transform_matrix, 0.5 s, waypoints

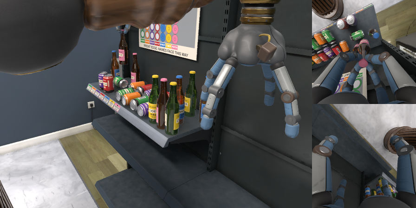R 506 -646 298, 0 0 -100, 0 100 0, 195, tips 0 -110 179, 109 0 179, 0 109 179, -109 0 179. L 812 514 367, -1 -1 -100, -40 92 0, 19, tips 0 18 178, 21 0 178, 0 -20 179, -18 0 178. Base. Camera 81 -921 502, 53 76 -38, 82 -57 1
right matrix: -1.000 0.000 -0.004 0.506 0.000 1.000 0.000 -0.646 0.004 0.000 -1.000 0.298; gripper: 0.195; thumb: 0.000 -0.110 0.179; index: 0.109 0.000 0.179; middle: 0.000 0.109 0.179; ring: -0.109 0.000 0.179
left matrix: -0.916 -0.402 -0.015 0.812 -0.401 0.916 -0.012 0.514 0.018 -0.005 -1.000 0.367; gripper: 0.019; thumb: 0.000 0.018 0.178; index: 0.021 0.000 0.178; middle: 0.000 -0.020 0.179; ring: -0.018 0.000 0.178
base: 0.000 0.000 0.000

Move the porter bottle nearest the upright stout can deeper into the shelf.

right matrix: -1.000 0.000 -0.001 0.503 0.000 1.000 0.001 -0.645 0.001 0.001 -1.000 0.299
left matrix: -0.939 -0.344 -0.002 0.827 -0.344 0.939 0.004 0.509 0.001 0.005 -1.000 0.256; gripper: 0.004; thumb: 0.000 -0.009 0.159; index: -0.019 0.000 0.149; middle: 0.000 0.022 0.148; ring: 0.021 -0.001 0.148
